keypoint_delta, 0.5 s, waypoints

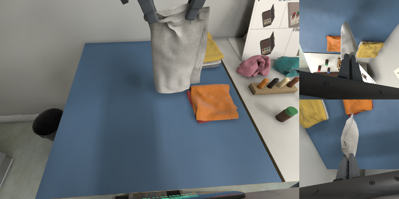R 85 141 319, -15 97 21, 7 22 -97, 3. L 4 143 310, 35 91 23, -7 -22 97, 3. Base. Head -5 55. Camera 545, 0 82 57, 100 0 0

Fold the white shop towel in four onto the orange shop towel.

R576499480499501494498498503 L574498481504501493503498502 B500500500
